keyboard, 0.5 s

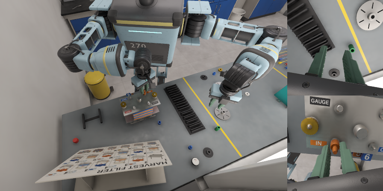R -17 552 421, -1 100 2, -77 1 -64, 19. L 332 564 329, 0 100 0, 93 0 -35, 31. Base. Camera 726, -3 82 57, 100 4 0

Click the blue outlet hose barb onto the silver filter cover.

R> a8 r28 w1 L> a16 f13 s22 x6
